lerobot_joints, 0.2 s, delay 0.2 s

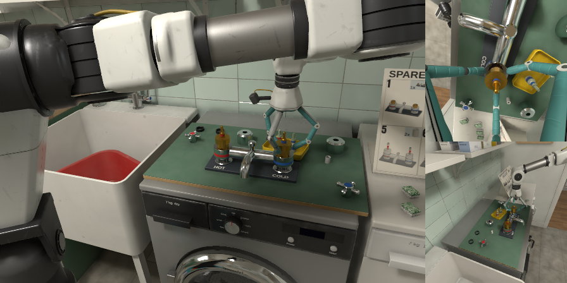R joints 74 119 -91 104 -86 72 -145, 209 -619 924, 0 0 -100, 63 -77 0, 49, tips 0 -31 170, 27 16 170, -27 16 170. Torso joints 392. Base. Camera -461 -253 1383, 85 -21 -48, -27 -96 -6
{"j1.pos": 73.7, "j2.pos": 119.2, "j3.pos": -91.5, "j4.pos": 104.2, "j5.pos": -85.9, "j6.pos": 71.7, "j7.pos": -145.0, "grip.pos": 28, "thumb_x.pos": 0.0, "thumb_y.pos": -31.0, "thumb_z.pos": 170.3, "index_x.pos": 26.9, "index_y.pos": 15.6, "index_z.pos": 169.7, "middle_x.pos": -26.9, "middle_y.pos": 15.9, "middle_z.pos": 170.0, "t1.pos": 392.2, "forward.pos": 0.0, "left.pos": 0.0, "turn_left.pos": 0.0}

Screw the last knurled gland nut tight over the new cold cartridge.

{"j1.pos": 73.4, "j2.pos": 119.3, "j3.pos": -91.3, "j4.pos": 104.5, "j5.pos": -86.2, "j6.pos": 71.6, "j7.pos": -141.7, "grip.pos": 22, "thumb_x.pos": 0.0, "thumb_y.pos": -26.0, "thumb_z.pos": 168.3, "index_x.pos": 22.9, "index_y.pos": 12.6, "index_z.pos": 167.7, "middle_x.pos": -22.9, "middle_y.pos": 12.8, "middle_z.pos": 168.0, "t1.pos": 392.2, "forward.pos": 0.0, "left.pos": 0.0, "turn_left.pos": 0.0}
